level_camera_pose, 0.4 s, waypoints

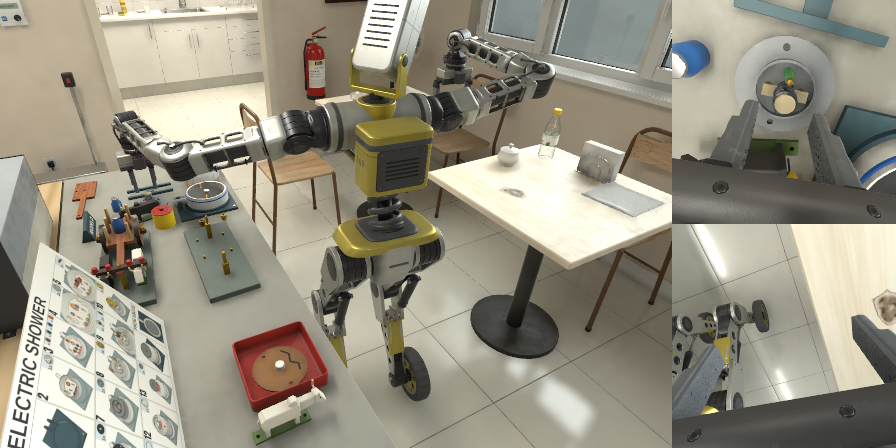R 397 456 1482, 0 100 0, 94 0 35, 110. L -606 627 1196, 0 100 0, 89 0 46, 44. Base. Camera 697, 0 54 84, 100 1 0
R599614620500600500594500535110 L348657549500600500589500546044 B500500500

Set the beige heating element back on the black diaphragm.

L348665550500600500589500546044
